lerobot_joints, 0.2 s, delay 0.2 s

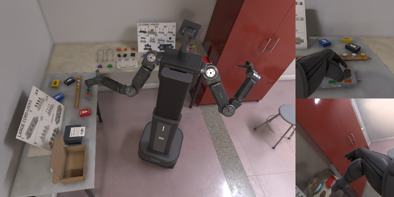R joints -29 34 72 128 90 -64 54, 345 -460 367, 66 68 -32, 72 -70 1, 81, tips 13 -10 103, 18 89 104, 3 90 105, -11 90 102, -24 88 86. L joints -31 14 83 84 21 -40 70, -7 758 50, 51 44 -74, 65 -76 0, 6, tips 13 -26 104, 13 -53 105, 6 -37 58, -8 -34 52, -18 -33 47. Torso joints 795. Base. Camera -1031 -50 1309, 63 15 -77, 30 -95 6
{"right_j1.pos": -29.4, "right_j2.pos": 34.1, "right_j3.pos": 71.5, "right_j4.pos": 127.6, "right_j5.pos": 90.5, "right_j6.pos": -63.9, "right_j7.pos": 54.4, "right_grip.pos": 100, "right_thumb_x.pos": 12.5, "right_thumb_y.pos": -10.4, "right_thumb_z.pos": 103.3, "right_index_x.pos": 17.8, "right_index_y.pos": 89.0, "right_index_z.pos": 104.3, "right_middle_x.pos": 3.3, "right_middle_y.pos": 89.6, "right_middle_z.pos": 105.3, "right_ring_x.pos": -10.6, "right_ring_y.pos": 89.9, "right_ring_z.pos": 102.2, "right_little_x.pos": -23.7, "right_little_y.pos": 87.9, "right_little_z.pos": 85.8, "left_j1.pos": -30.9, "left_j2.pos": 13.8, "left_j3.pos": 82.7, "left_j4.pos": 83.8, "left_j5.pos": 20.9, "left_j6.pos": -40.0, "left_j7.pos": 70.4, "left_grip.pos": 7, "left_thumb_x.pos": 12.6, "left_thumb_y.pos": -26.1, "left_thumb_z.pos": 104.2, "left_index_x.pos": 13.0, "left_index_y.pos": -52.7, "left_index_z.pos": 105.0, "left_middle_x.pos": 5.7, "left_middle_y.pos": -36.7, "left_middle_z.pos": 58.3, "left_ring_x.pos": -7.9, "left_ring_y.pos": -33.9, "left_ring_z.pos": 52.2, "left_little_x.pos": -18.0, "left_little_y.pos": -33.2, "left_little_z.pos": 46.9, "t1.pos": 795.5, "forward.pos": 0.0, "left.pos": 0.0, "turn_left.pos": 0.0}

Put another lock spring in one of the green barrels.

{"right_j1.pos": -29.4, "right_j2.pos": 34.0, "right_j3.pos": 71.5, "right_j4.pos": 127.6, "right_j5.pos": 90.5, "right_j6.pos": -63.9, "right_j7.pos": 54.4, "right_grip.pos": 100, "right_thumb_x.pos": 12.5, "right_thumb_y.pos": -10.3, "right_thumb_z.pos": 103.3, "right_index_x.pos": 17.8, "right_index_y.pos": 89.0, "right_index_z.pos": 104.3, "right_middle_x.pos": 3.3, "right_middle_y.pos": 89.6, "right_middle_z.pos": 105.3, "right_ring_x.pos": -10.6, "right_ring_y.pos": 89.9, "right_ring_z.pos": 102.2, "right_little_x.pos": -23.7, "right_little_y.pos": 87.8, "right_little_z.pos": 85.8, "left_j1.pos": -31.7, "left_j2.pos": 13.7, "left_j3.pos": 83.1, "left_j4.pos": 84.6, "left_j5.pos": 21.7, "left_j6.pos": -40.7, "left_j7.pos": 70.3, "left_grip.pos": 10, "left_thumb_x.pos": 12.7, "left_thumb_y.pos": -25.3, "left_thumb_z.pos": 104.2, "left_index_x.pos": 13.2, "left_index_y.pos": -54.4, "left_index_z.pos": 105.0, "left_middle_x.pos": 4.7, "left_middle_y.pos": -36.7, "left_middle_z.pos": 61.9, "left_ring_x.pos": -7.9, "left_ring_y.pos": -33.6, "left_ring_z.pos": 54.8, "left_little_x.pos": -18.0, "left_little_y.pos": -32.5, "left_little_z.pos": 49.2, "t1.pos": 795.5, "forward.pos": 0.0, "left.pos": 0.0, "turn_left.pos": 0.0}
